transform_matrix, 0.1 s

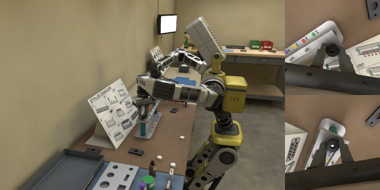R 410 -127 133, 0 0 -100, -78 -63 0, 29. L 409 183 136, 0 0 -100, 70 71 0, 29. Base. Camera 87 1332 707, 26 -90 -35, -96 -27 0
right matrix: 0.629 -0.778 0.000 0.410 -0.778 -0.629 0.003 -0.127 -0.002 -0.002 -1.000 0.133; gripper: 0.029
left matrix: -0.713 0.701 0.001 0.409 0.701 0.713 -0.001 0.183 -0.002 0.000 -1.000 0.136; gripper: 0.029
base: 0.000 0.000 0.000

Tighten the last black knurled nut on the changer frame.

right matrix: 0.190 -0.982 0.002 0.410 -0.982 -0.190 0.001 -0.127 -0.001 -0.002 -1.000 0.132; gripper: 0.000
left matrix: -0.717 0.697 0.001 0.409 0.697 0.717 -0.001 0.183 -0.002 0.000 -1.000 0.135; gripper: 0.000
